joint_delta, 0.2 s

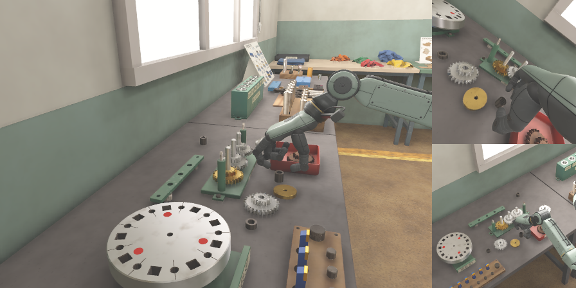R joints 4 -11 114 10 -66 -8, 506 26 31, 2 9 -100, 100 7 3, 30, tips 22 22 129, 22 90 130, 8 52 89, -13 49 79. Torso joints 743. Base. Camera 417 767 395, 32 -87 -37, -94 -34 -1

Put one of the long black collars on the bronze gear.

R501500495501504498499t500501500i500499500m500500500r500500500 B500500500
